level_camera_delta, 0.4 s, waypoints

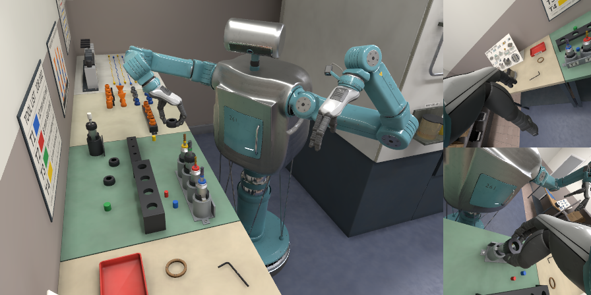R -158 534 1039, 0 100 0, 99 0 -14, 34, tips 15 22 124, 24 71 125, 6 71 125. L 296 423 767, 0 100 0, 65 0 76, 96, tips 15 12 123, 21 -106 124, 4 -106 125. Base. Camera 1604, 2 52 85, 100 -4 0

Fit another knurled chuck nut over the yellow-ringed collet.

R544500478499479500485t502518496i498490497m500493498 L500499501500500500500 B500500500
